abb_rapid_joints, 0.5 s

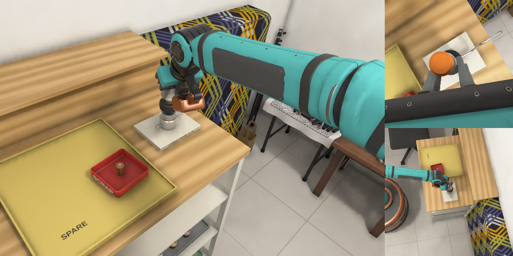R joints 26 0 104 -5 47 -169, 685 -316 945, 40 -27 -88, -56 -83 0, 29. Camera 311 295 1438, 33 -68 -65, -86 -50 10
MoveAbsJ [25.6,0.2,104.1,-5.3,47.1,-168.9], vmax, fine, tool0;
g_MoveTo 28.8;

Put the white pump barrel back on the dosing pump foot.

MoveAbsJ [25.6,0.4,105.3,-5.4,45.6,-168.7], vmax, fine, tool0;
g_MoveTo 0.0;
